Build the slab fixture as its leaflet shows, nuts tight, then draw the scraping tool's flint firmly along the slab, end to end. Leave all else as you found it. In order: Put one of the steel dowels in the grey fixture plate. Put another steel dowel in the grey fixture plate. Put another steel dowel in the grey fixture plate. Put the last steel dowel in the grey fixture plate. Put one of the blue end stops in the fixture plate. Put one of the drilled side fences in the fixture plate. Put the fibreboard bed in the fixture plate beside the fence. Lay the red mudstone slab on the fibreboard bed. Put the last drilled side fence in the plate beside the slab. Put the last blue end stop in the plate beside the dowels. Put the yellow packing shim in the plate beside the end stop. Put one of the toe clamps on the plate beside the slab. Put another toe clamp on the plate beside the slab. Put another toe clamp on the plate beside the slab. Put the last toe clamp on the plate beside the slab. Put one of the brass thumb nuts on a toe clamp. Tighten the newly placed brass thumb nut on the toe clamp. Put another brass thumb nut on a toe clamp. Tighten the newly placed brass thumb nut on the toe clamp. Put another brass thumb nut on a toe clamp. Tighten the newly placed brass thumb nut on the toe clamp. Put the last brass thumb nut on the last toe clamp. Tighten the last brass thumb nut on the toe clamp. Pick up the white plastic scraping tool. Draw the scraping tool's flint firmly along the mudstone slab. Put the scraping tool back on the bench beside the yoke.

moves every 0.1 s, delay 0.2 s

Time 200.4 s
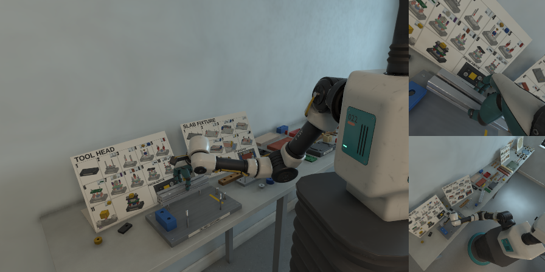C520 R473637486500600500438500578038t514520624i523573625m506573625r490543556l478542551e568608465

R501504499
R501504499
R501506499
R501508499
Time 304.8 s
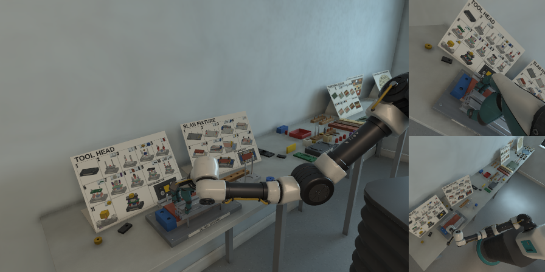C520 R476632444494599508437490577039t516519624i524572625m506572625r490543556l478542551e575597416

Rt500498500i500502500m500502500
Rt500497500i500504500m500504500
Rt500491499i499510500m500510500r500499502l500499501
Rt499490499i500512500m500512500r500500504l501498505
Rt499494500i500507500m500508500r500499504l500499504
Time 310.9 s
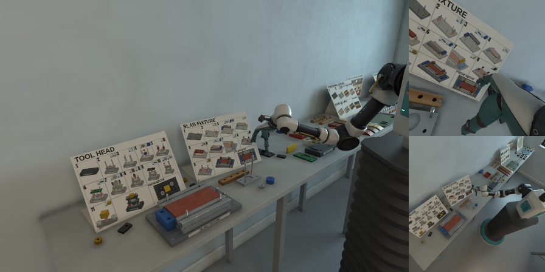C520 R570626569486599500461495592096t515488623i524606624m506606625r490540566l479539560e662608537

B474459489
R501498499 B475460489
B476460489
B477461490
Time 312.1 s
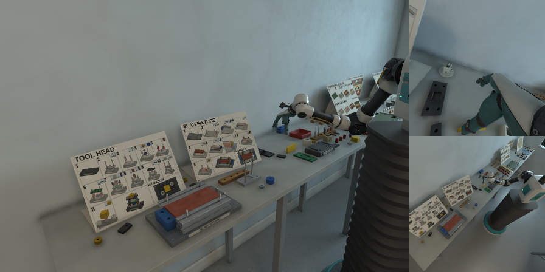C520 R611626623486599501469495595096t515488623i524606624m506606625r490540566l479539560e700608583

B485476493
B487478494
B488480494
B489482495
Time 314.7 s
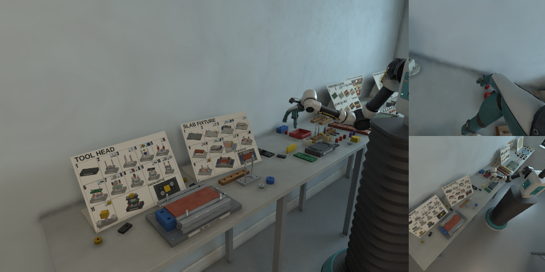C520 R630626645486599502472495596096t515488623i524606624m506606625r490540566l479539560e716610603

Re495514510
Re494515511
Re493515512
Re493515512
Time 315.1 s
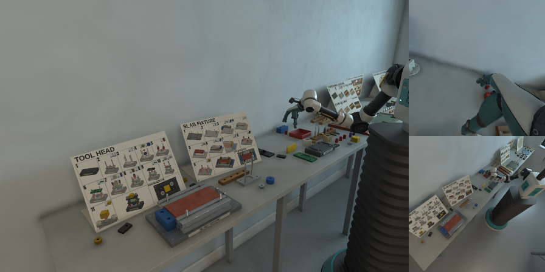C520 R630626645486599502472495596096t515488623i524606624m506606625r490540566l479539560e714617606

Re493515512
R500497498e493514512
Re493513512
Re493513512
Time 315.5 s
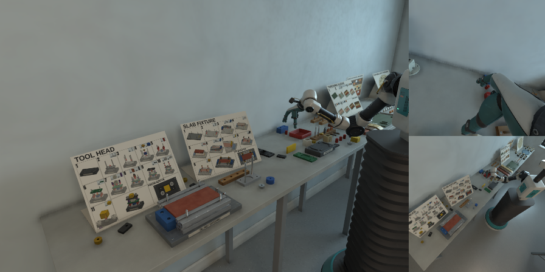C520 R630626645486599502472495596096t515488623i524606624m506606625r490540566l479539560e710623610

R500498499e492513512
Re493512512
R500498499e494510510
Re495508509
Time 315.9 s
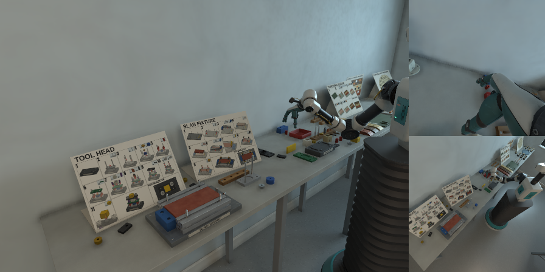C520 R630626645486599502472495596096t515488623i524606624m506606625r490540566l479539560e707628612

Re497506507
R500499498
Re500502504
hold
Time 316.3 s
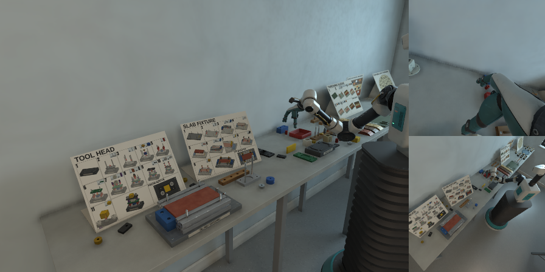C520 R629626645486599502472495596096t515488623i524606624m506606625r490540566l479539560e704632615

hold
hold
hold
hold
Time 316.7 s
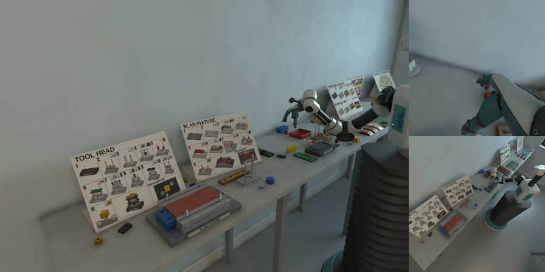C520 R629626645486599501472495596096t515488623i524606624m506606625r490540566l479539560e703632616

R503503511500506501500
R505506523499513501500
R507507531499517502500
R506507530499517502500
R506507530500517502500
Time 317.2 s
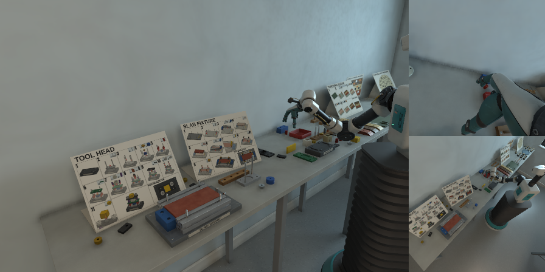C520 R630627649486599502480495598096t515488623i524606624m506606625r490540566l479539560e705631618

R506507529500516502500
R506507530500516502500
R507507530500516502500
R507506530500517502500
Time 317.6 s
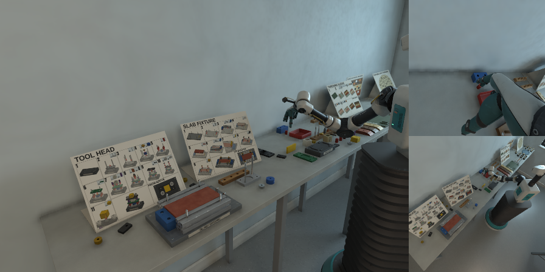C520 R632631662484599504503496600096t515488623i524606624m506606625r490540566l479539560e705628621

R507506530501517502500
R506506530501517502500
R506507530501517502500
R506507530501517502500
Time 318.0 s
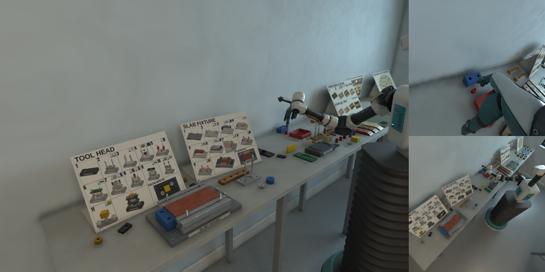C520 R633634675482598507526498597096t515488623i524606624m506606625r490540566l479539560e703625623

R507507530501517503500
R507507529501516503500
R507506529501516502500
R506507529501517502500
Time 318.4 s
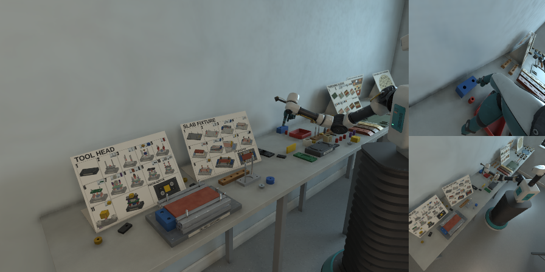C520 R635637688482598512547498588096t515488623i524606624m506606625r490540566l479539560e697622623

R505507529501516502500
R505511525502515502500
R505514520502512501500
R504511511
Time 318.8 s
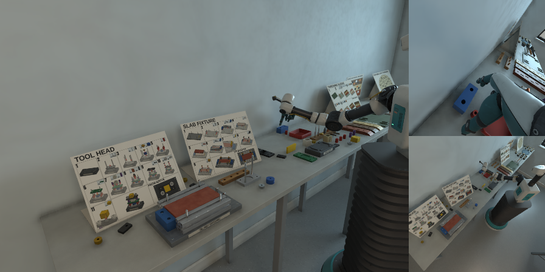C520 R636641702482597516568500574096t515488623i524606624m506606625r490540566l479539560e686615622

hold
hold
hold
R501498498500501500500
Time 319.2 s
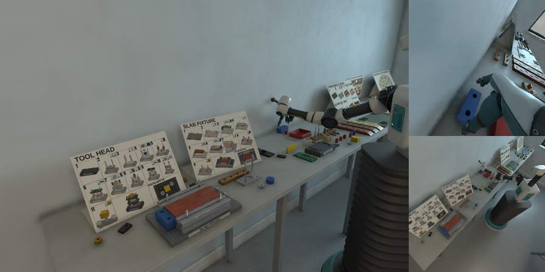C520 R637645706483597519573500568096t515488623i524606624m506606625r490540566l479539560e683612622

hold
hold
hold
hold
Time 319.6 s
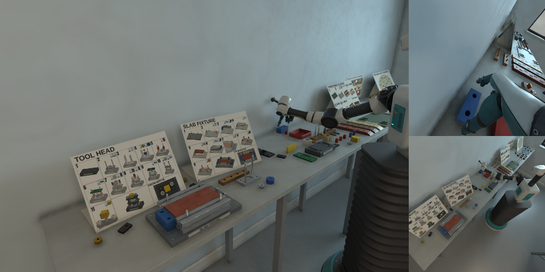C520 R637645706483597519574500567096t515488623i524606624m506606625r490540566l479539560e683612622

hold
R502497498
hold
hold
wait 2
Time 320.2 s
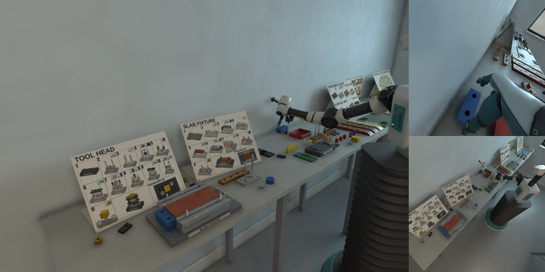C520 R637645706483597519574500567096t515488623i524606624m506606625r490540566l479539560e683612622

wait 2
R501510498503501503500
R500521497505502505500
R501526497506503505500
R500518498505502504500
R501510498504501503500
hold
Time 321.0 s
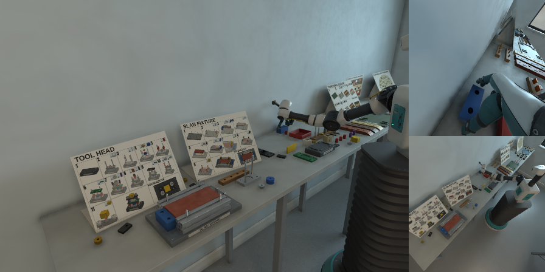C520 R637652706479595524575500566096t515488623i524606624m506606625r490540566l479539560e686617621

hold
hold
R501498499
Rt500510501i500495501m500495500
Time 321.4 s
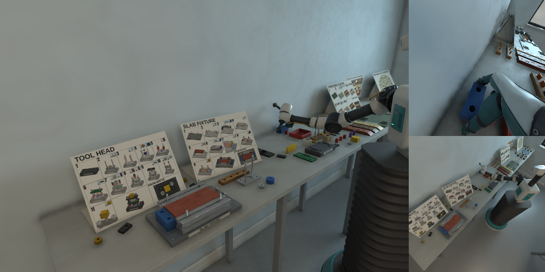C520 R637655706476593527576500565096t515488623i524606624m506606625r490540566l479539560e688619620

hold
Rt500509501i500494501
Rt500501500i500498500m500495500
Ri499500500m500495500
Rm500495500
Rt500507501i500497501m500499500
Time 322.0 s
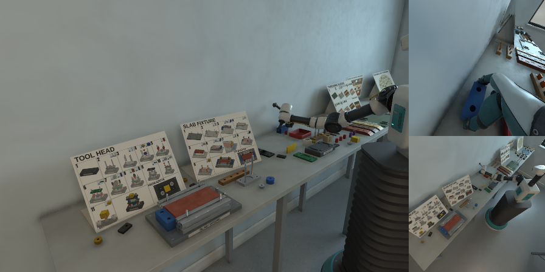C520 R637655706476593527576500565089t515496624i524600625m506599625r490540566l479539560e688619620

Rt500518501i500492501m500495500r500500498l500501498
Rt500526501i500488502m500491500r500500497l501500497
Rt501527500i499487502m500488500l501500497
Rt501527500i499487502m500486500r500500497l501501497
R500496497r500500497l501501497
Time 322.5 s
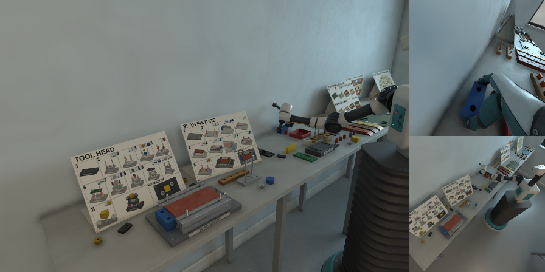C520 R637655706476593527576500565085t515499624i524599625m506599625r490540563l479539557e688619620

R497485490500498500500
R492473480500495500500r500500497l500500498
R487468468500492500500
R482472458500489500500r500501497l500500498
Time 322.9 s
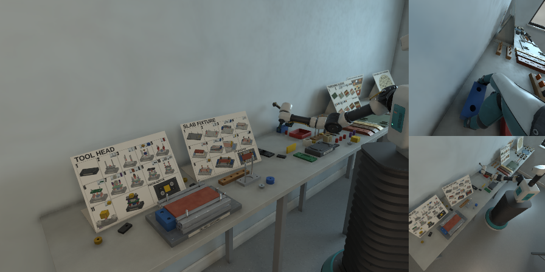C520 R636652704476593527575500566085t515499624i524599625m506598625r490540561l479540554e688619620

R480476453499488500500
R479478452499487500500
R479478452500487500500r499501499l500501499
R478478451500487500500
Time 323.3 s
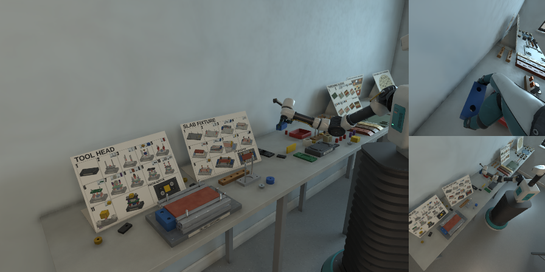C520 R629642688472593523565500576085t515499624i524599625m506598625r490541558l479540552e692624618

R478477452500487500500
R478477453499487500500t502527500r500501499l500501499
R478478452499487500500
R478478452499487500500
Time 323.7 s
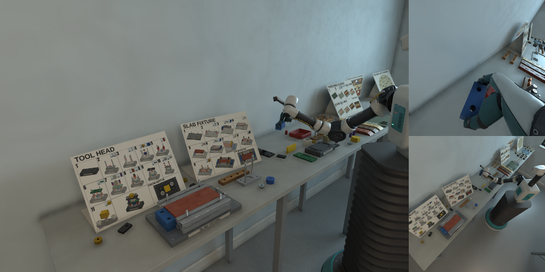C520 R621634668469593518550500587085t515499624i524599625m506598625r490541557l478541552e689629611

R479478453500488500500
R479477453500488500500
R479477452500487500500
R479478453500487500500
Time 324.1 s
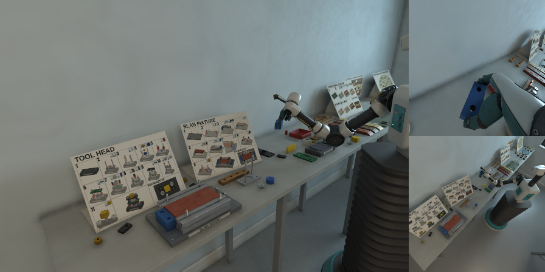C520 R614626649466593512535500594085t515499624i524599625m506598625r490542556l478542551e680632599

R479479455500488500500
R481481459499489500500
R489487474
R497493489500497501500
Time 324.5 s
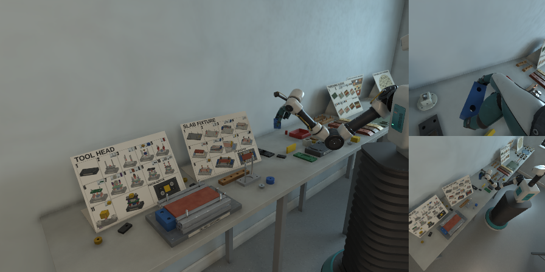C520 R606618631465594506518500598085t515499624i524599625m506598625r490542556l478542551e671631584

hold
hold
hold
R500498498
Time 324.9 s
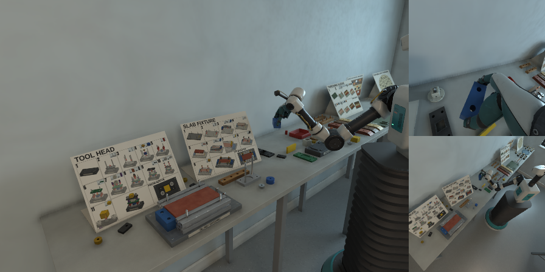C520 R604616626464593504514501599085t515499624i524599625m506598625r490542556l478542551e668630579

hold
hold
R501499499e503498501
Re505495500
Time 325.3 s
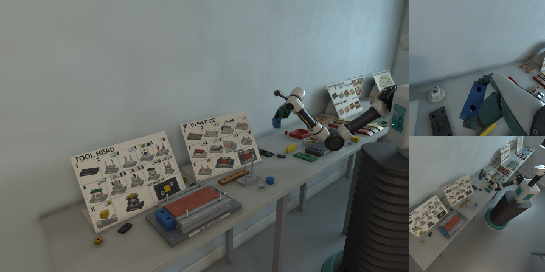C520 R604616626464593504514501599085t515499624i524599625m506598625r490542556l478542551e668630579

Re508493500
Re509492499
Re510491499
Re511489498
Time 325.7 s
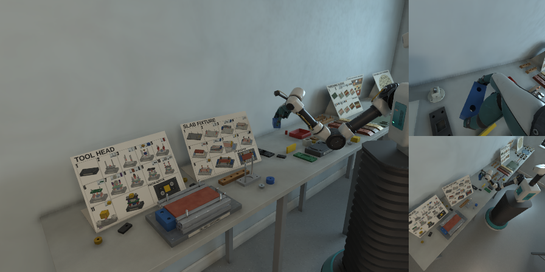C520 R604616626464593504514501599085t515499624i524599625m506598625r490542556l478542551e670628579

Re512487498
Re513486498
Re513485498
R501499499500500500500e513485498
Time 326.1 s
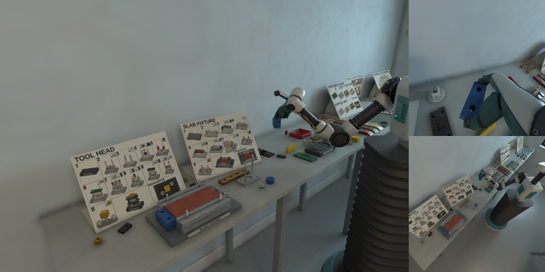C520 R604616626464593504514501599085t515499624i524599625m506598625r490542556l478542551e674624578

Re513484498
Re512484498
Re512484498
Re511484498
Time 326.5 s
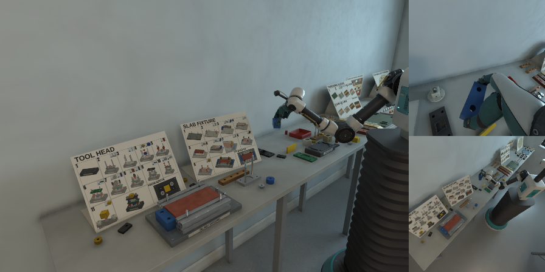C520 R604616626465593504514501599085t515499624i524599625m506598625r490542556l478542551e679618577

R501498498e511483498
R501498498e510485499
Re508487499
R501498499e506490500
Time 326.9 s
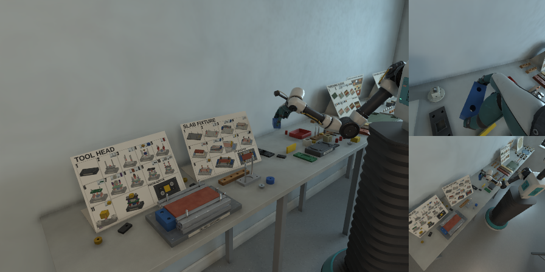C520 R604616626465593504514501599085t515499624i524599625m506598625r490542556l478542551e684610576

Re505492500
hold
Re502496501
hold
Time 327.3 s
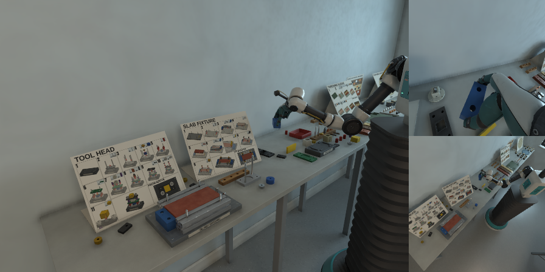C520 R604616626464593504514501599085t515499624i524599625m506598625r490542556l478542551e686607575

hold
hold
hold
hold
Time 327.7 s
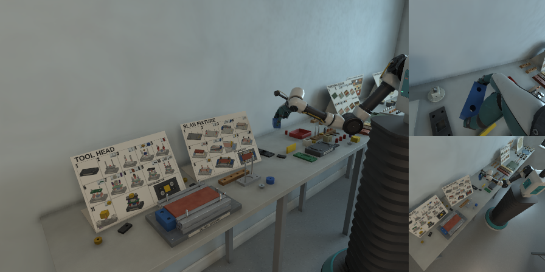C520 R604616626465593504514501599085t515499624i524599625m506598625r490542556l478542551e686606575

hold
B501502501
B505509505
B512518510
B518528515
B523537520
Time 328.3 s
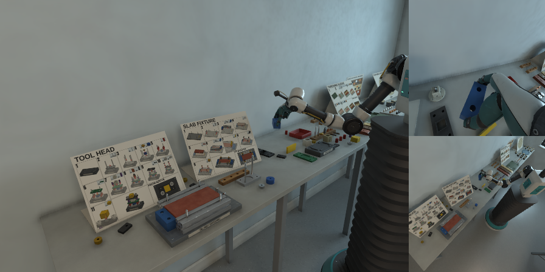C520 R603616625464593504513501599085t515499624i524599625m506598625r490542556l478542551e685606574

B528545524
B532551528
B534555530
B535558532
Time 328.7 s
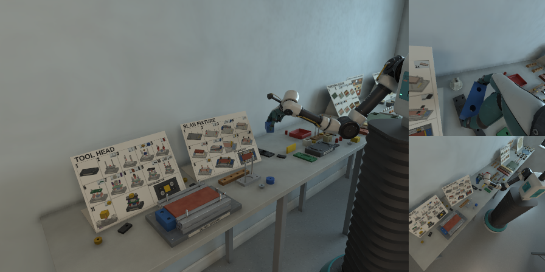C520 R583616600464593502507501600085t515499624i524599625m506598625r490542556l478542551e666606552

B536559533
B535558532
B534557531
B532553529
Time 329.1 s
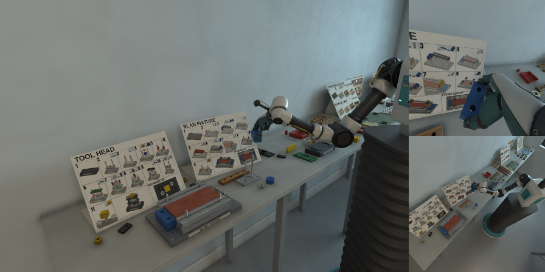C520 R561616570464593499499501600085t515499624i524599625m506598625r490542556l478542551e650606531

B529546525
B524539521
B519531517
B513520512
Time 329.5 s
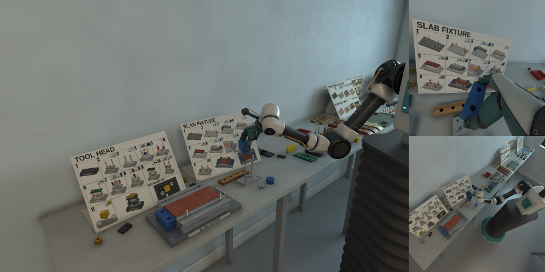C520 R540616532465593496490501599085t515499624i524599625m506598625r490542556l478542551e631606501

B507511506
hold
hold
hold
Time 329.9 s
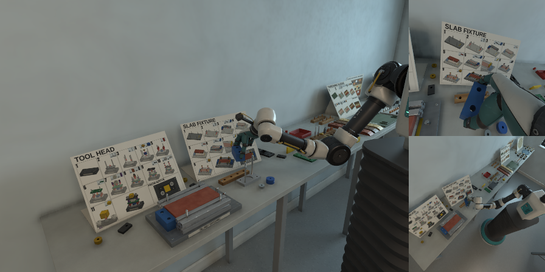C520 R534616520465593495487501599085t515499624i524599625m506598625r490542556l478542551e627607494

hold
hold
hold
hold
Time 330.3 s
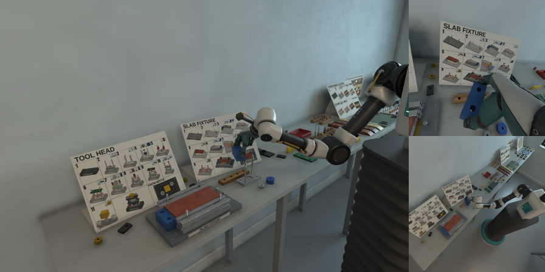C520 R535616521465593494487501599085t515499624i524599625m506598625r490542556l478542551e627606493

hold
hold
hold
R500499497500499500500
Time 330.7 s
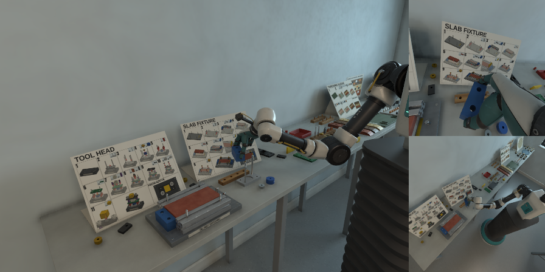C520 R534616520465593495487501599085t515499624i524599625m506598625r490542556l478542551e627606493

R493504490500495500500
R486511483500490500500
R482515478500487500500
R481517477500486500500
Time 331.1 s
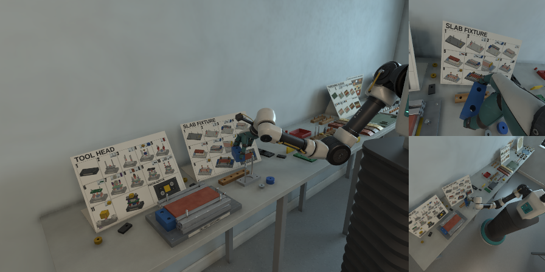C520 R533617520465593494485501599085t515499624i524599625m506598625r490542556l478542551e627606493

R480516477500486501500
R480517476500485501500
R480516476500486501500
R480516476500486500500t502526500i498487502m500486500r500501499
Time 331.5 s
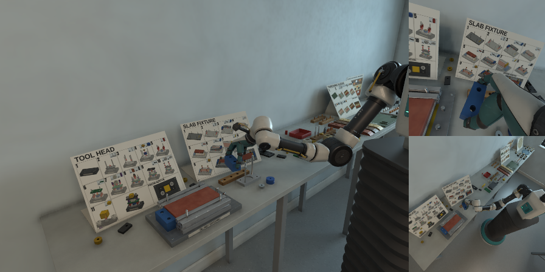C520 R525625509467594487465501594085t515499624i524599625m506598625r490542556l478542551e626605488

R480516477500486500500
R480517477500486501500
R483517481500488501500
R488516485500491501500
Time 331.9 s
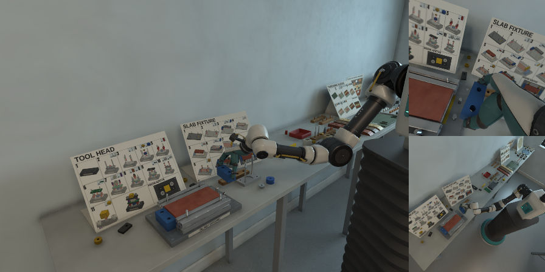C520 R517633499471594480447501585085t516499624i523599625m506598625r490543556l478542551e623603485

R494510491500495501500
hold
hold
R502497499500500500500
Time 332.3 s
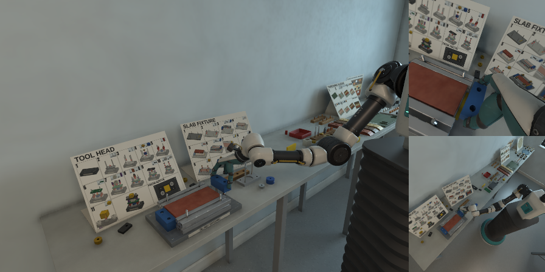C520 R513639494473593477438501579085t516499624i523599625m506598625r490543555l478542551e622602484

Rt500526500
hold
R501500500500499500500
R501504500501498499500
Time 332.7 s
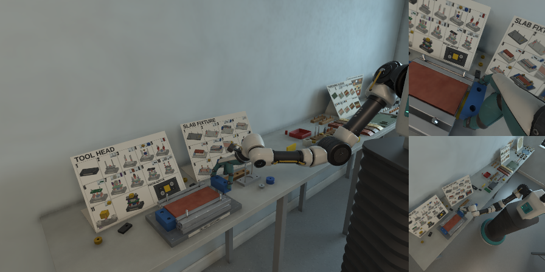C520 R513639494473593477438501578085t516499624i523599625m506598625r490543555l478542551e622602484

R501505500502498499500
hold
R501499499
hold
